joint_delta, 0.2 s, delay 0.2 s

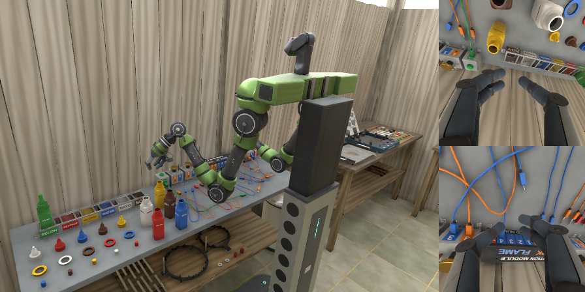R joints -6 15 104 -30 -103 -113, 563 -203 125, 4 17 -98, -33 93 15, 23, tips 0 -20 145, 12 19 146, -12 20 147. L joints 24 11 131 -36 -104 -115, 481 460 271, 43 12 -90, -20 98 3, 22, tips 0 20 145, 12 -19 147, -12 -19 147. Torso joints 698. Base. Camera -668 1015 902, 71 -60 -38, -63 -78 5

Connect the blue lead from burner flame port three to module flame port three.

R434364600466565479501t500500500i500500500m500500500 L499500498500501501501t500500500i500500500m500500500 B500500500
